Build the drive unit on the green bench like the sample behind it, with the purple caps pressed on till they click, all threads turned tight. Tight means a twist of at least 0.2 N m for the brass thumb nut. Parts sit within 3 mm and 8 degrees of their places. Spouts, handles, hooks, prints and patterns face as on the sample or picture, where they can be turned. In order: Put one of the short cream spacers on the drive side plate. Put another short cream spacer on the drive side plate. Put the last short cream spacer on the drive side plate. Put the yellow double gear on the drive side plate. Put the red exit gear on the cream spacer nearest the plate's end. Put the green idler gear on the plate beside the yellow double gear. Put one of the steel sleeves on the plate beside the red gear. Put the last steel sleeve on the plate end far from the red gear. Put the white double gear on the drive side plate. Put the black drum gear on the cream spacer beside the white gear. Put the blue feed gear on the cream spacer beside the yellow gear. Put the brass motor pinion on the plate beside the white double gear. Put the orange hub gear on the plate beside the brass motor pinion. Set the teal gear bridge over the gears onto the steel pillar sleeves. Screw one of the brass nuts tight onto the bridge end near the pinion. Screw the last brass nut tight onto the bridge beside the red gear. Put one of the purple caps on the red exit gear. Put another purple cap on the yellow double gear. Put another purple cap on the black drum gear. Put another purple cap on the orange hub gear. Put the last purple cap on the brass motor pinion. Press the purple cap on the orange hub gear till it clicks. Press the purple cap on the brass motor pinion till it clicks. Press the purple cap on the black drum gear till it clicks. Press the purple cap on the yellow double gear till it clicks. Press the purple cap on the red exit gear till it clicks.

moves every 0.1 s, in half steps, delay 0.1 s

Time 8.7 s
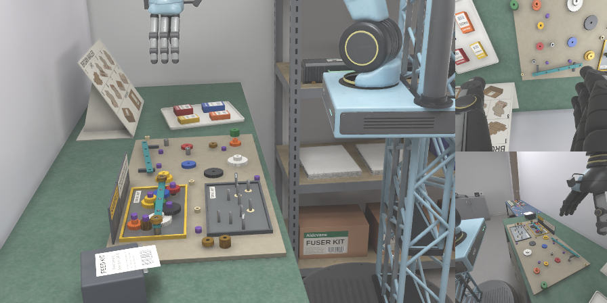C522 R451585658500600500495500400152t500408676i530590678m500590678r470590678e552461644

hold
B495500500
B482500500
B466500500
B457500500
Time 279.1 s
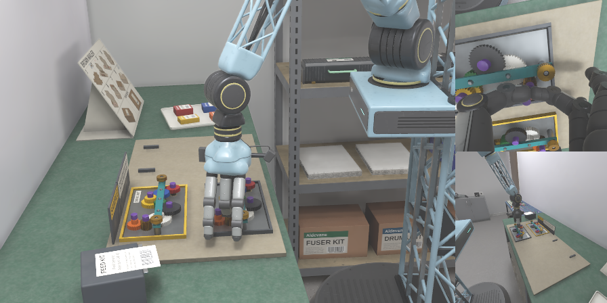C522 R496651526499600495487495401000t500488653i530597675m500507656r470596676e554487558

R502530500i500498501m500477488e486516493
R502518500t500514495e494510496
R500504500t500513495m500478488e500500498
R500490500t500514495m500477488r500500501e506494502
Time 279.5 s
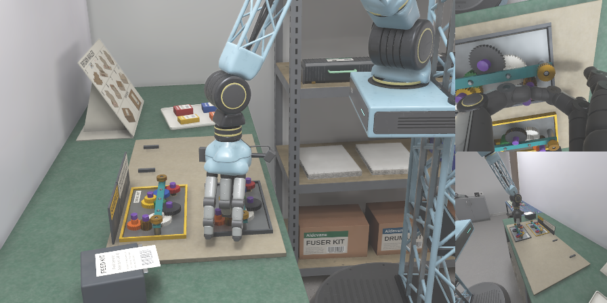C522 R496651526499600495487495401000t500488654i530595676m500507656r470595676e554487559

R502480502498502500500t500515493m500476486e512488507
R502478504498508500500e516486505
R506486508500518500500m500476483r500499500e514490499
R509496515502534500500
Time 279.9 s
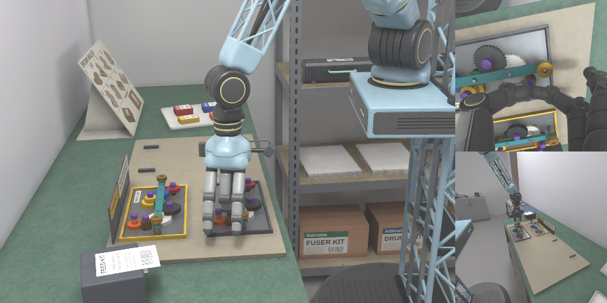C522 R496648526499600494484494401000t500489657i530595676m500506659r470595676e556485560

R515498519500550500500
R519496525500562500500
R520498529500572500500
R520498529500576502500t500514491m500477483
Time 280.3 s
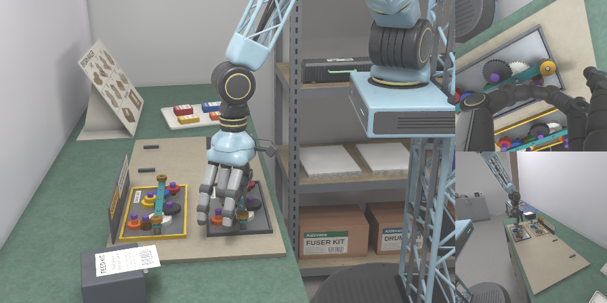C522 R499647530498600495452495412000t500489657i530595676m500506659r470594676e561483558

R522500531502576502500t500510493i500493503m500482487r500493503e544498472
R522500531502574500500t500506495i500491504m500487491r500491503e544502470
R520500527500572500500t500502497i500491503m500493495r500491503e540504472
R518500527500566500500t500499500i500492503m500499499r500491503
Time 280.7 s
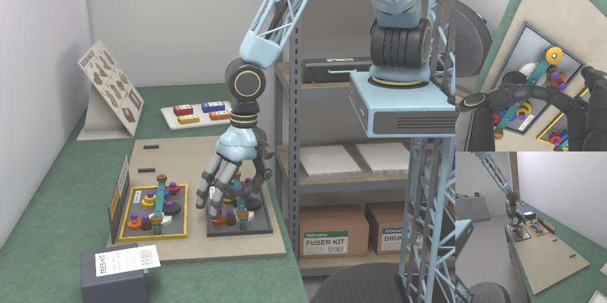C522 R503647536495600497413495451000t500489657i530590678m500506659r470589678e569482554

R517502523500558500500t500498500i500504498m500502500r500505499
R513504517502542500500t500498500i500514494r500515495
R507504510502524500500i500518492r500519492
R504508504500510500500t500502499i500517492m500496497r500517491
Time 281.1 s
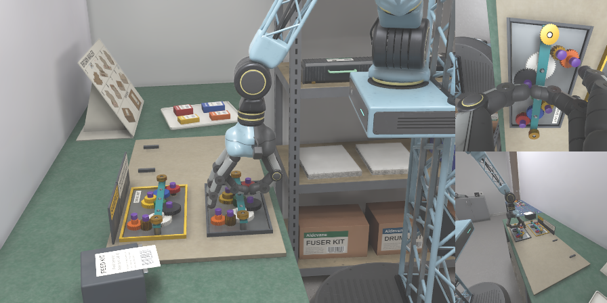C522 R507647541495600499400495492000t500486657i530590678m500508659r470590678e575483550

R500514502t500509495i500511494m500486491
R500520502t500514491i500502499m500478484r500503498
R500522500t500512493i500494503m500482487r500492504
R500522500t500507496i500492505m500488492
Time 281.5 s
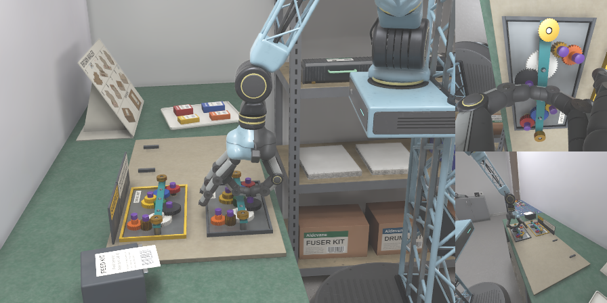C522 R507650541495600499400495496000t500488655i530606670m500505657r470606670e574484549

R500522500t500508497i500491504m500487493r500491504
R500528500t500512494i500493503m500480488r500492504
R500530500t500513495i500496502r500495503
Ri500497501r500498501
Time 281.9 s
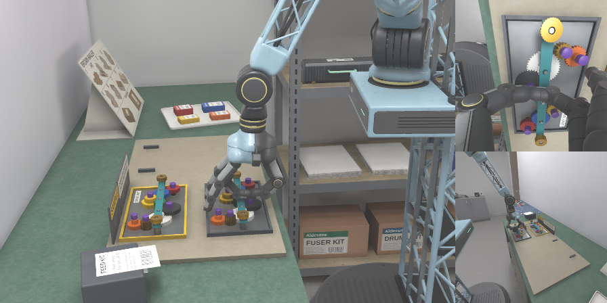C522 R507651541495600499400495496000t500489653i530596676m500505655r470596675e572485548

Ri500499500
R498516500
R498502500502500500500m500479491r500501500
R498488500t500513496m500479490
